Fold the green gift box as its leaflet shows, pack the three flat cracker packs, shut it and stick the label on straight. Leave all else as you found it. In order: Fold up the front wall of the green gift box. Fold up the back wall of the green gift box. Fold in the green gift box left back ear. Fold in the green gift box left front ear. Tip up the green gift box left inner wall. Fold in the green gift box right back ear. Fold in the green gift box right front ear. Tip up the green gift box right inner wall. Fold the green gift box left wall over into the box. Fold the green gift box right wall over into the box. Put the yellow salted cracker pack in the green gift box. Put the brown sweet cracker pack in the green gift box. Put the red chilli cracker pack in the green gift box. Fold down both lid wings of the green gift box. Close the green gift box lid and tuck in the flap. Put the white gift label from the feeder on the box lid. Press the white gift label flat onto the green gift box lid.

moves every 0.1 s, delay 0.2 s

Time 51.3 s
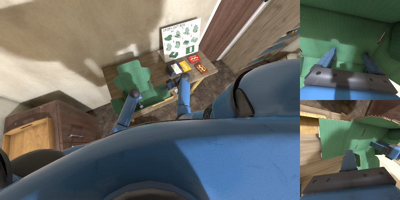C567 R528696358437578501450461422000e553650278 L470708340490596524407500462083e452649250 E484567

R513507479519467487500
R513507480519468488500
R513507481519468488500
R513506481519468487500
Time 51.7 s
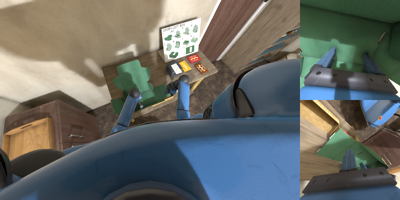C567 R535698348455589499491495401000e551651269 L470708340490596525407500462083e452649250 E484567

R510509477514477490500
R504514470506490496500
R486513471
R463507478
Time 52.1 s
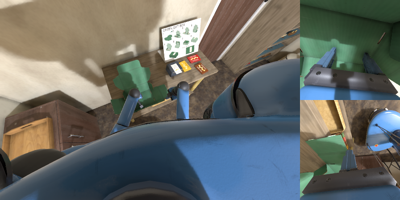C567 R540701338470595508536518408000e549651254 L470708340490596525407500462083e452649250 E484567

R467500498
R491494524
R498492534
R487492530
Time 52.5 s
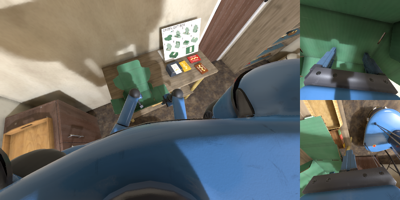C567 R529705330471595508538519409000e551649245 L470708341490596525407500462083e452649251 E484567

R475493520
R468493513
R467494505
R469495498
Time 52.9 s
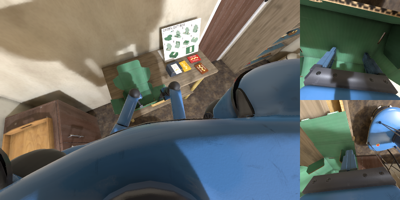C567 R524701341471595508537519409000e551651257 L470708340490596524407500462083e451649250 E484567

R475498491
R484502484
R490505481
R492506481
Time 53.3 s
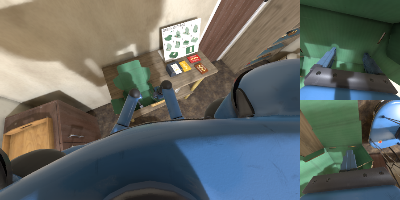C567 R511699340471595508537519409000e551651260 L470708340490596524407500462083e452649250 E484567

R499502498
R510496524
R524496529
R536502516
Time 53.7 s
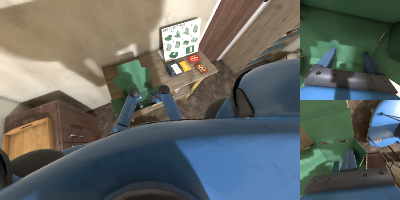C567 R508700334471595508537519409000e553651255 L470708341490596525407500462083e452649251 E484567

R530504505
R514503500
hold
hold
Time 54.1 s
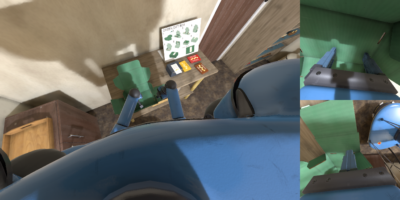C567 R520700342470595508537519409000e551651259 L470708340490596524407500462083e452649250 E484567

hold
R500500501
hold
R514497503500499504500
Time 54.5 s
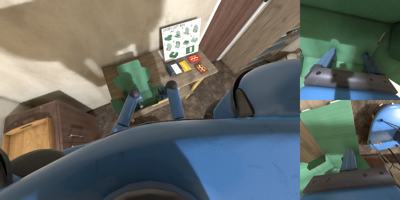C567 R521700342471595508537519409000e551651259 L470708340490596524407500462083e452649250 E484567

R535492506500497510500
R547493510500498514500
R549498514500500515500
R546507519499503515500
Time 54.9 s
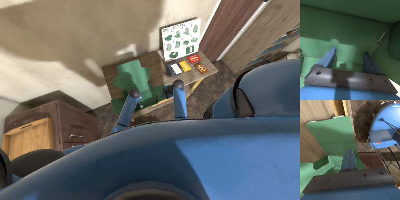C567 R531698343461592507537523410000e550651259 L471708340490596525407500462083e452649250 E484567

R543516524497506514500
R534523524496507512500
R522526521496507510500
R506529515498505506500
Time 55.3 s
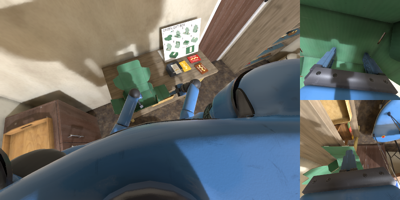C567 R551702352441580509526529408000e553651271 L470708340490596525407500462083e452649250 E484567

R489532509
R481521503
R483502498
R489484496
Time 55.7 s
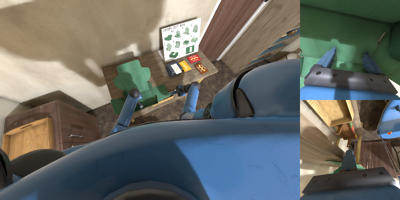C567 R551715357435576510518528406000e558649281 L470708340490596524407500462083e451649250 E484567

R493470497
R491462497
R485458495
R479458492
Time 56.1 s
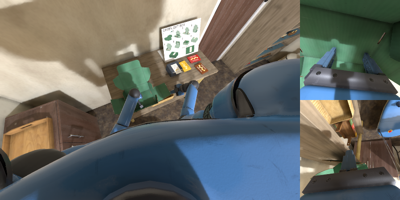C567 R546706355436576510518528406000e555650276 L470708340490596525407500462083e451649250 E484567

R473461490
R469467485
R465473480
R462481479
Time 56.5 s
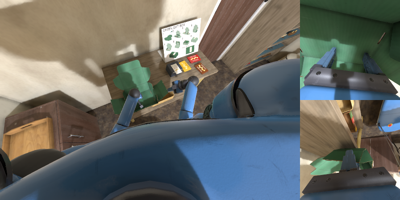C567 R536688351437577511518528406000e552651270 L470708340490596525407500462083e452649250 E484567

R461487482
R485497494
R522508511
R541518522
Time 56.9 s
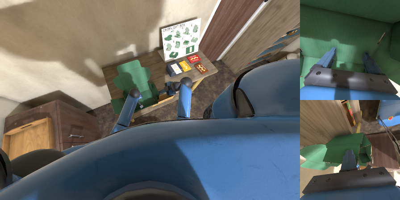C567 R521680343436576510518528406000e550651260 L470708340490596525407500462083e452649250 E484567

R542525526
R536512519504495496500
R530484509513486489540
R505472504512487484540
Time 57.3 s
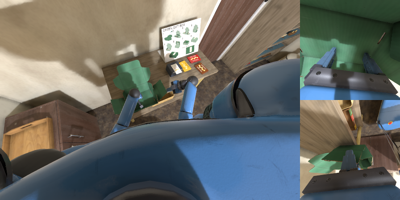C567 R537687351436576510519529406000e551651267 L470708340490596524407500462083e451649250 E484567

R472478505505497483540
R452489506498503484540
R448497506494504484540
R453506501494503485540
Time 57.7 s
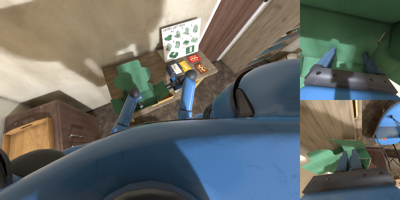C567 R533678353454588513537533413022e551651270 L470708341490596525407500462083e451649250 E484567

R461514492496502488540
R475512491498502493535
R490506496
R499502500500500500500
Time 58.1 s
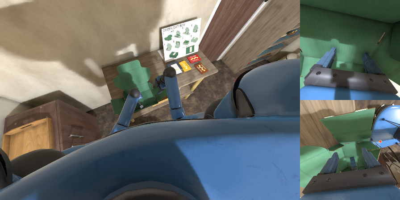C567 R514681351473596508539518410079e548650273 L471708340490596524407500462083e452649250 E484567

hold
hold
hold
R498506506499504498500
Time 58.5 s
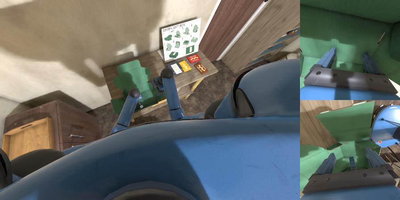C567 R513682351474596508538518409093e547650273 L470708340490596525407500462083e452649250 E484567

R497511509499508496500
R498512507502506498500
R500512503506502502500
R497509505508502503500
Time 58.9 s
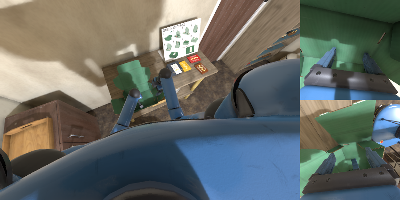C567 R512685353478597509532516407093e547650274 L470708340490596524407500462083e452649250 E484567

R494507511507505503500
R491511513505506502500
R491514512502506500500
R495514507494504498500
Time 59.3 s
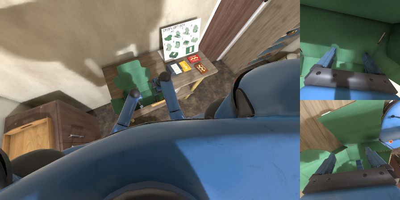C567 R510687357475595521526527407092e548651271 L470708341490596525407500462083e452649251 E484567

R499512501488502497489
R501508495493503498500
R501506490500504500467
R500507485501498500500
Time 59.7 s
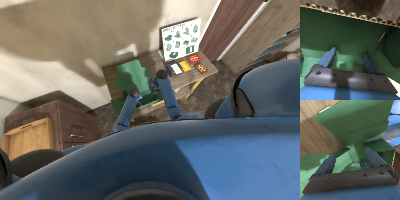C567 R509691359479597514522519404092e546650276 L471708340490596524407500462083e452649250 E484567

R499508483499491500460
R498510485492486498467
R498510488487484495500
R498508494490489496500
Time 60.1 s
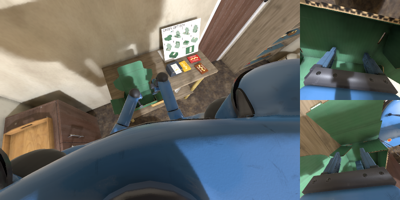C567 R508691354477596514528520406052e547650273 L470708341490596525407500463083e451649251 E484567

hold
R500506499
hold
L499505499
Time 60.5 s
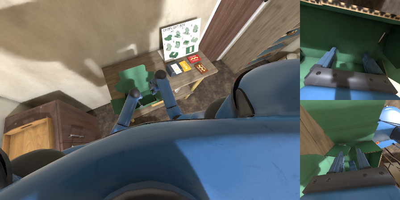C567 R508692351480598501540509409041e545650277 L471708341490596525407500463083e452649250 E484567

L499486499
L499464499
L498447501
L495444498500499499460
L482457492502500497460
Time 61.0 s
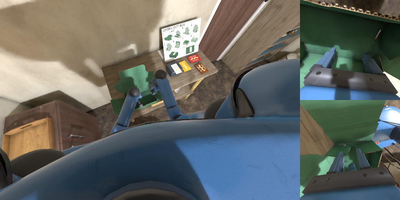C567 R508692351480598501540509409040e545650277 L470700340490597524407500463084e452649250 E484567

L466473485503502495460
L454485479504503492500
L447493476505503491460
L444497475506502491460
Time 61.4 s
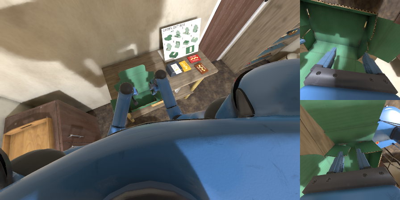C567 R507692351480598501540509409040e545650277 L462681336495596527407506464074e449650246 E484567

L446499476506502490460
L450505479506501486463
L454513483505499482500
L459524488504498479500
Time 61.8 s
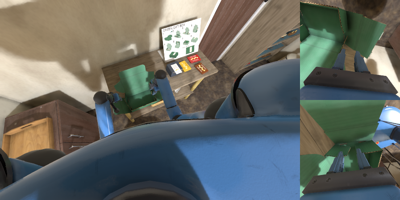C567 R508692351480598501540509409041e545650277 L439678325511593536408523469023e447651231 E484567

L464534492504497477500
L477546496502497483500
L493554499501498493500
L506534503
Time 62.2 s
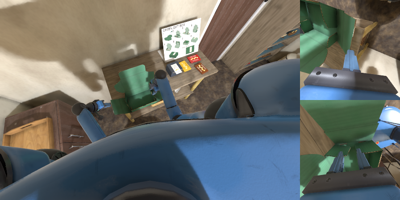C567 R508692351480598501540509409041e545650277 L421688319539581543421554470000e447651232 E484567

L514503506
L517481508
L519471508
L522470509
